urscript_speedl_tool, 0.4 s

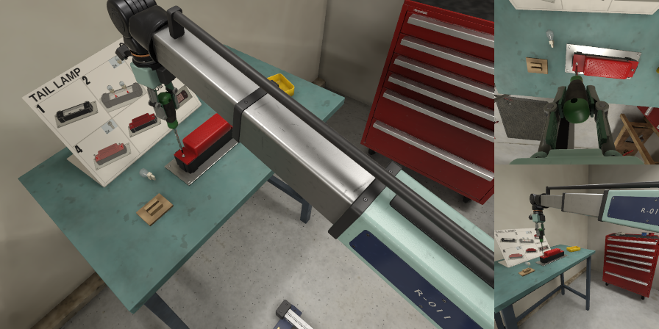R -225 498 583, 0 100 0, 54 0 84, 32. Base. Camera 733, -5 78 62, 100 7 0

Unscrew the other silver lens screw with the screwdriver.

speedl(in_tool([0.004, 0.000, 0.018, 0.00, 0.00, 0.00]), a=5)
rq_move(206)
set_base([0.000, 0.000, 0.000])
